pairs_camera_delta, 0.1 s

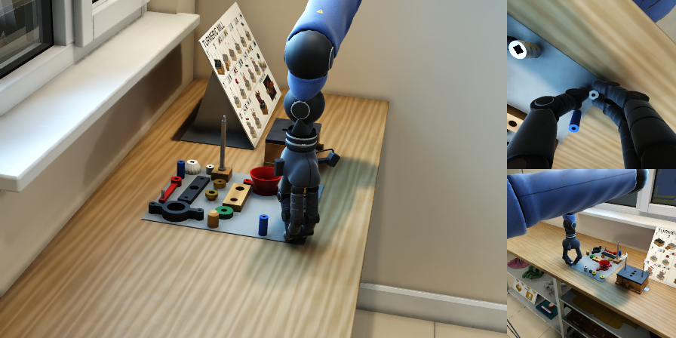R 80 117 1627, -6 91 42, 33 41 -85, 3, tips 0 -15 176, 15 10 178, -15 11 178. Base. Camera 814, 6 -90 -42

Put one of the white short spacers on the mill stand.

position x=+0 y=-6 z=-3 grip=-3 thumb thumb_x=+0 thumb_y=+8 thumb_z=-3 index index_x=+0 index_y=-5 index_z=-2 middle middle_x=+0 middle_y=-7 middle_z=-3 | base forward=+0 left=+0 turn_left=+0.0
